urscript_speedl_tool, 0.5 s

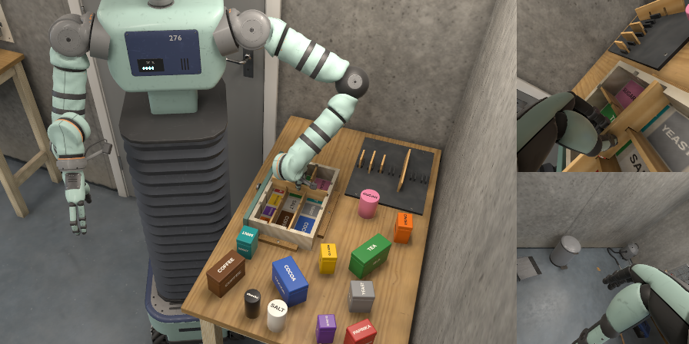R -408 872 794, 0 100 0, 8 0 -100, 81, tips 13 -10 103, 18 89 104, 3 90 105. L 138 1079 1111, 2 100 7, -34 7 -94, 2, tips 13 -31 104, 19 -45 106, 4 -46 105. Base. Camera 1136, 0 68 74, 100 -1 0

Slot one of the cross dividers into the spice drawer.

speedl(in_tool([0.000, 0.000, 0.000, 0.00, 0.00, 0.00]), a=5) # right
rq_move(0) # right
set_thumb([0.000, 0.000, 0.000]) # right
set_index([0.000, 0.000, 0.000]) # right
set_middle([0.000, 0.000, 0.000]) # right
speedl(in_tool([0.000, 0.002, 0.010, 0.00, 0.00, 0.00]), a=5) # left
rq_move(255) # left
set_thumb([0.000, 0.000, 0.000]) # left
set_index([0.000, 0.000, 0.000]) # left
set_middle([0.000, 0.000, 0.000]) # left
set_base([0.000, 0.000, 0.000])
